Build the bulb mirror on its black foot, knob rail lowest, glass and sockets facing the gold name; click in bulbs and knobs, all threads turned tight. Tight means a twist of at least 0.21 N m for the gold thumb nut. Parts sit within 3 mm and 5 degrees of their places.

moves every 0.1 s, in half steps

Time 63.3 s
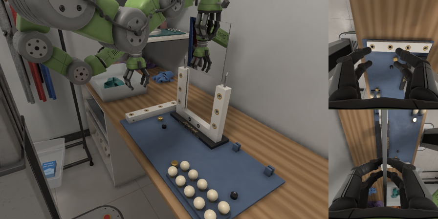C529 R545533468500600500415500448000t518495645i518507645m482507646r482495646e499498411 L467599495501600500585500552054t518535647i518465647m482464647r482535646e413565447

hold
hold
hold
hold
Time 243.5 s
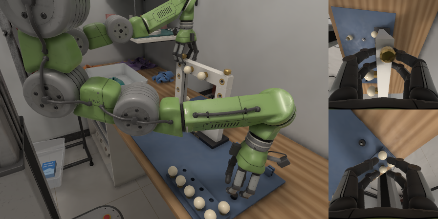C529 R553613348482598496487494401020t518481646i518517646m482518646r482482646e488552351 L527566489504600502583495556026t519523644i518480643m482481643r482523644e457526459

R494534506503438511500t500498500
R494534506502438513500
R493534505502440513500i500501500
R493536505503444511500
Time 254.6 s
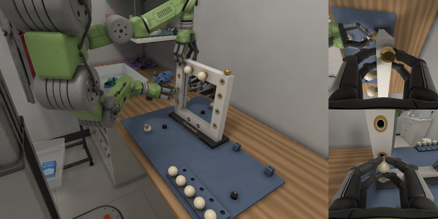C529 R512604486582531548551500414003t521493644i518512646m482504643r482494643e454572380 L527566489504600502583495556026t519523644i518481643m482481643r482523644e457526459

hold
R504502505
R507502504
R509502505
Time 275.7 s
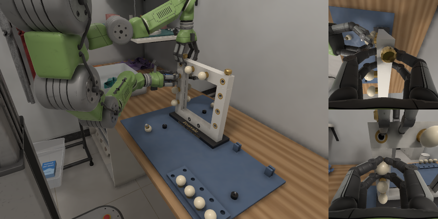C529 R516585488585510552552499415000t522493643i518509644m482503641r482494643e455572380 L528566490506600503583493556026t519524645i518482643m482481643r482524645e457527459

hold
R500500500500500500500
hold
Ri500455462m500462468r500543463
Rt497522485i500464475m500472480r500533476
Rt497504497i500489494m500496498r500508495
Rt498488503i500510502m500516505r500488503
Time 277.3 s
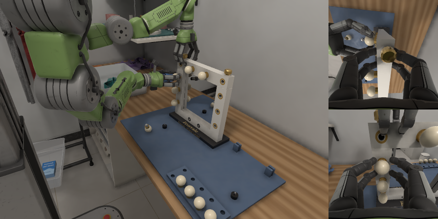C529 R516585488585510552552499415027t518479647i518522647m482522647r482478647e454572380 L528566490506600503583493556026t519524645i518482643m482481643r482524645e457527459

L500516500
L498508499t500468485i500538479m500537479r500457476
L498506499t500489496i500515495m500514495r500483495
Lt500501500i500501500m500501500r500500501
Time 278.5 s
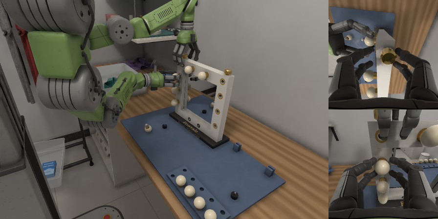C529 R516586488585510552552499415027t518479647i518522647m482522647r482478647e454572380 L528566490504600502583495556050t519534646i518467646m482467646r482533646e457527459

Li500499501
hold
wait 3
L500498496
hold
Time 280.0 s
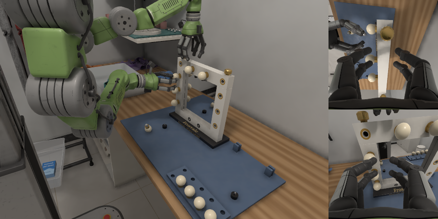C529 R512586473588519544543508410027t518479647i518522647m482522647r482478647e452574368 L534556481503600501583497556051t519534646i518466647m482466646r482534646e463518456

R543508387509532537500 L556492417500500504500
R544508385509532537500 L546504430498502503500
R541508386509532537500 L525526459
R539508386508534539500 L505546487
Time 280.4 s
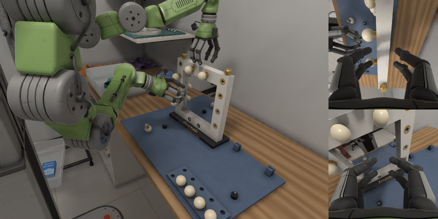C529 R522589448587542526518523404027t518479647i518522647m482522647r482478647e452573356 L544558467499600501583500556051t519534646i518466647m482466646r482534646e471515450

R539508386508534539500 L496546500
R540508387509534537500 L495532502t500498500i500503500m500503500r500498500
R543508387509532537500 L496516500t500492500i500509500m500508500r500492500
R544510385509532537500 Lt500489500i500512500m500512500r500489500
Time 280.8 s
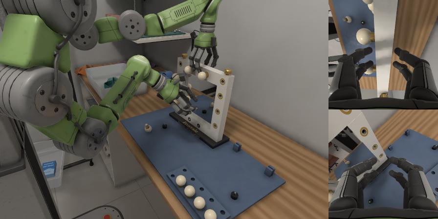C529 R530591423576564511488530406027t518479647i518522647m482522647r482478647e451571349 L544565467500600501583500556045t519531646i518469647m482469647r482531646e471521450

R545510383508534539500 L498498499t500489500i500511500m500511500r500489500
R545508383508534539500 Lt500490497i500516495m500516495r500485496
R544506385509532537500 Lt500476490i500535483m500534484r500466484
R544508385509532537500 L496500500t500463479i500551465m500550466r500451467
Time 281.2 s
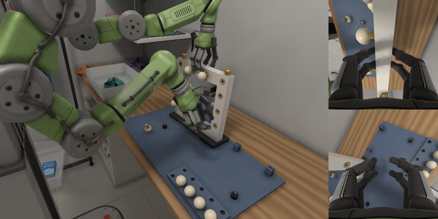C529 R540594398556583501458529414027t518479647i518522647m482522647r482478647e450569350 L544566466500600501583500556028t519522646i518478646m482478646r482522646e471521450

R544510385509532537500 L497506501t499461476i500553460m500552461r500448462
R542508384508532539500 L497516501i500552461m500551462r500449463
R543508382506532538500 L496524500
R546510386507532536500 L497530501i500552462m500551463r500449464
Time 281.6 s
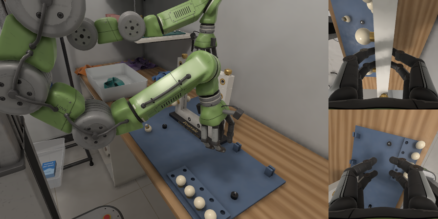C529 R548596373530595497433519429027t518479647i518522647m482522647r482478647e461564354 L544566466501600501583499556026t518521645i518479645m482479645r482522645e471522450

R547512389507530536500 L497532501t500462477
R545512395507528536500
R537508418505524528500
R525504443502516517500
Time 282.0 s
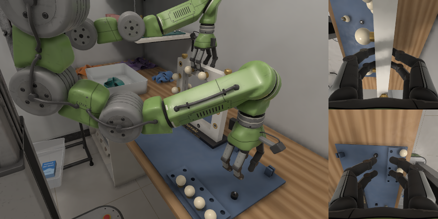C529 R556599351504600500417504445027t518479647i518522647m482522647r482478647e480557351 L544566466501600501583498556026t518521645i518479645m482479645r482521645e471522450

R511502472500508509500
hold
hold
hold
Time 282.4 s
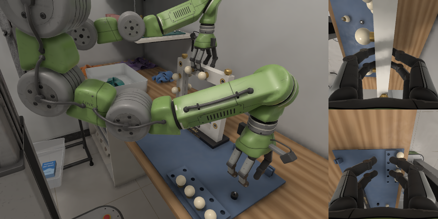C529 R557599347500600500415500448027t518479647i518522647m482522647r482478647e483555350 L544566466501600501583498556026t518521645i518479645m482479645r482521645e471522450

hold
hold
R503500504
R502500505
hold
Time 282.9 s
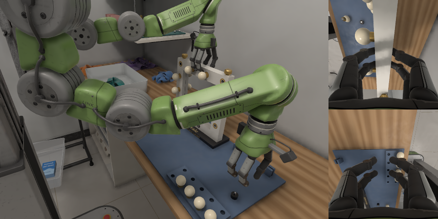C529 R557599347500600500415500448027t518479647i518522647m482522647r482478647e483555350 L544566466501600501583498556026t518521645i518479645m482479645r482521645e471522450

hold
hold
R491508509501486503500t500501500i500499500m500499500r500502500
R479516518502472505500
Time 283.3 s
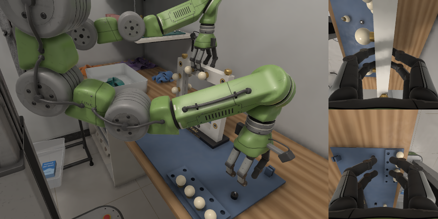C529 R556600348499600500418500442026t518479647i518521647m482521647r482479647e482555350 L544566466501600501583498556026t518521645i518479645m482479645r482521645e471522450

R465524529501456510500
R455530535502446513500
R450534536504440514500
R451534539504438514500
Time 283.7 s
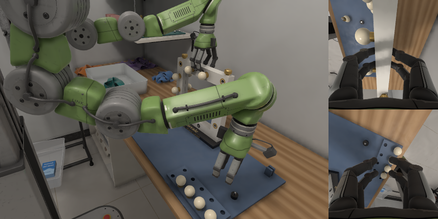C529 R546606355490600500449495414025t518480647i518521647m482521647r482480647e477555352 L544566466501600501583498556026t518521645i518479645m482479645r482521645e471522450

R451534539502438513500
R449534538502438513500
R449534538504438514500
R451534539504438514500
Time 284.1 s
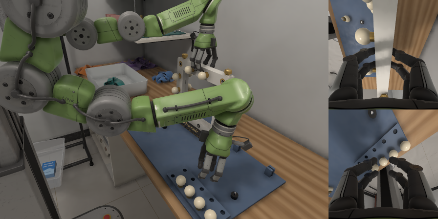C529 R534614363482598495494494400025t518480647i518521647m482521647r482480647e471555354 L544566466501600501583498556026t518521645i518479645m482479645r482521645e471522450

R451534539504438514500
R449534538504440514500
R451534539502440513500
R454534536502444513500
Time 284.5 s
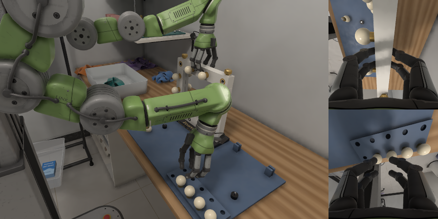C529 R523621371477596487539497408025t518480647i518521647m482521647r482480647e465555355 L544566466501600501583498556026t518521645i518479645m482479645r482521645e471522450

R467536525502462508500
R483536514502480505500
R496522507501492503500
R501508503
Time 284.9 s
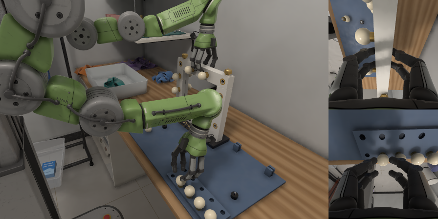C529 R519627374475596484552500415025t518480647i518521647m482521647r482480647e464557356 L544566466501600501583498556026t518521645i518479645m482479645r482521645e471522450

hold
hold
R502500501500500500500
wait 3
R498520499
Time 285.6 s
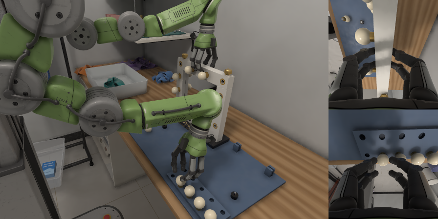C529 R519626373475596485552500415025t518480647i518521647m482521647r482480647e464557356 L544566466501600501583498556026t518521645i518479645m482479645r482521645e471522450

R495536497
R497536498
R500528500
R502516501
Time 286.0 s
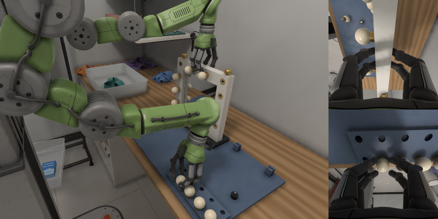C529 R518633373475596485552500415025t518480647i518521647m482521647r482480647e463560355 L544566466501600501583498556026t518521645i518479645m482479645r482521645e471522450

hold
hold
Rt500504500i500497500m500497500r500504500
Rt500506500i500494500m500494500r500506500
Rt500506500r500506500
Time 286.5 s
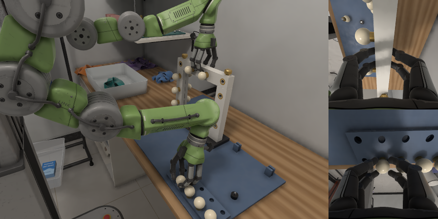C529 R518634373475596485552500415019t518483647i518518647m482518647r482483647e463560355 L544566466501600501583498556026t518521645i518479645m482479645r482521645e471522450

Rt500506500i500494500m500494500r500507500
Ri500494500m500494500
R502502501t500509496i500488495m500487494r500513494
Rt500523487i500468481m500467480r500533480
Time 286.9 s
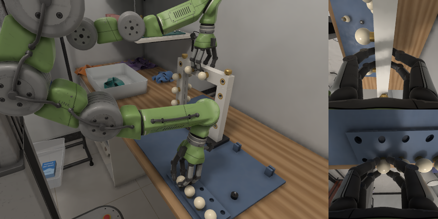C529 R518634373476596485552500415010t518487647i518514647m482514647r482487647e463560355 L544566466501600501583498556026t518521645i518479645m482479645r482521645e471522450

Rt500530481i500459471m500459471r500542470
Rt500527484i500463475m500463476r500538474
Rt498529481i500459470m500463474r500539471
Rt498530479i500457466m500461471r500541467
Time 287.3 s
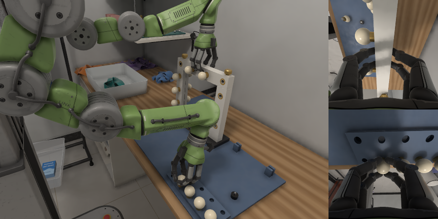C529 R518634373475596485552500415004t520491645i518511645m482508643r482492645e463560355 L544566466501600501583498556026t518521645i518479645m482479645r482521645e471522450

hold
hold
Rt497531479i500456465m500460468r500543465
Rt497531477i500455463m500459466r500543463
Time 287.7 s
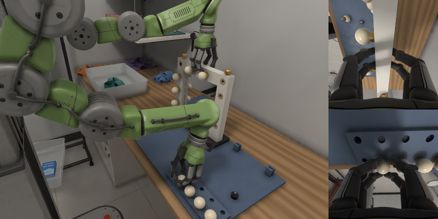C529 R518634373475596485552500415003t521492644i518511645m482507643r482492644e463560355 L544566466501600501583498556026t518521645i518479645m482479645r482521645e471522450

R500500500
Rt497531478m500459467r500543464
Rt497531477i500454462m500459465r500544462
Rt497532476i500453461m500458464r500545461
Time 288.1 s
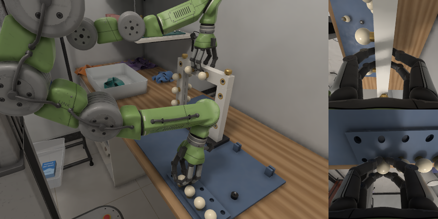C529 R518634373476596485552500415002t521492644i518511645m482507643r482492644e463560355 L544566466501600501583498556026t518521645i518479645m482479645r482521645e471522450

hold
R499496502
R499474502
R500448504
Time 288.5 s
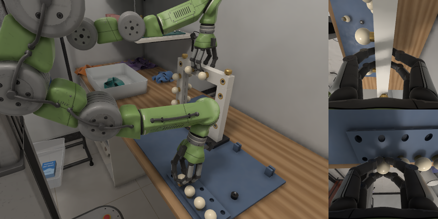C529 R518632373476596485552500415001t521494643i518511645m482506643r482492644e463559355 L544566466501600501583498556026t518521645i518479645m482479645r482521645e471522450

R504430518
R506426538
R509426569
R514428597
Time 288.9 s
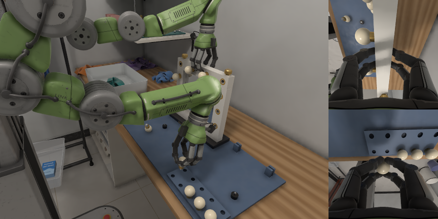C529 R519616381476596485552500415000t521494643i518510645m482506642r482492644e465552357 L544566466501600501583498556026t518521645i518479645m482479645r482521645e471522450

R513430611
R511430612503502499500
R506430611512506495500t496527480m500460466
R502434611523512492500t496524482i500457465m500462469r500543464
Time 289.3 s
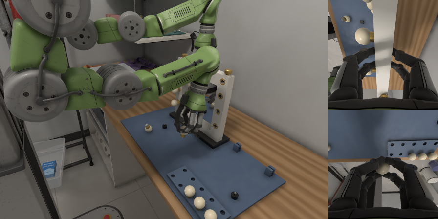C529 R521601404477597488551501414000t522498641i518509644m482505642r482492644e474545367 L544566466501600501583498556026t518521645i518479645m482479645r482521645e471522450

R498438606537522487500t496523484i500459468m500464472r500542467
R497444599548528484500t496522485i500460470m500465474r500540469
R492452592553532479500t496521486i500461471m500466475r500539470
R489456588556532479500t496520486i500462472m500467476r500539471
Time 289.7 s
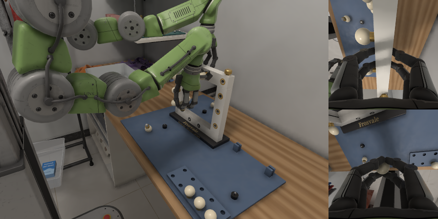C529 R520588427491597521536523409000t522497642i518509645m482505642r482492644e471554368 L544566466501600501583498556026t518521645i518479645m482479645r482521645e471522450

R484460585556532479500t496519487i500463474m500469478r500537473
R484464585556532479500t496518488i500464475m500470479r500536474e450558470 Le497516501
R480468585557534477500i500465476r500536475
R477470586558534478500
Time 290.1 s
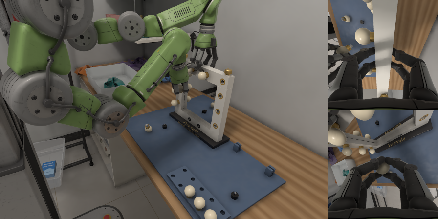C529 R517580447515581557521553418000t522497642i518509645m482505642r482491645e462567362 L544566466501600501583498556026t518521645i518479645m482479645r482521645e471522450

R476472583558532478500t496518489m500471480
R473476581558532478500r500536476
R469480579558534478500i500466477r500535476
R468484578558534478500t496517489m500471481
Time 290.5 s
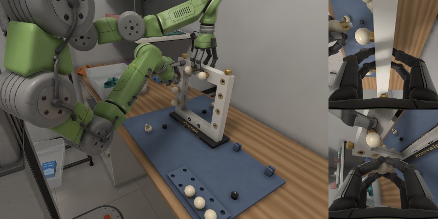C529 R512574465543549576515579441000t522497642i518509645m482505642r482491645e454575355 L544566466501600501583498556026t518521645i518479645m482479645r482521645e471522450

R467488575556530479500i500467478m500472482r500534477
R467490571551526478500t496516490i500468479m500473483r500533478
R483492559537518484500t496515491i500469480m500474483r500533479
R506496547522508489500r500532479
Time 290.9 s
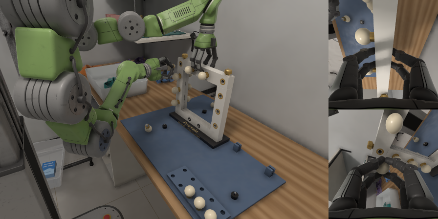C529 R507570480562514577518593468000t522497642i518510645m482505642r482491645e453579359 L544566466501600501583498556026t518521645i518479645m482479645r482521645e471522450

R517498528511504497500m500474484
Ri500469481r500532480
R504502500500500500500
hold
